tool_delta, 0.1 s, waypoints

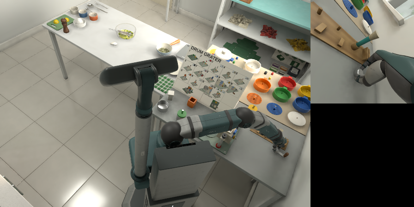R 876 1279 702, 13 97 -23, 88 0 48, 9, tips 15 31 124, 15 66 125, 7 44 68. Base. Camera 2150, 6 78 63, 100 -7 0

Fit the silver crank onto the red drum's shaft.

R501500501500500500491t502517495i503484495m500500497 B500500500
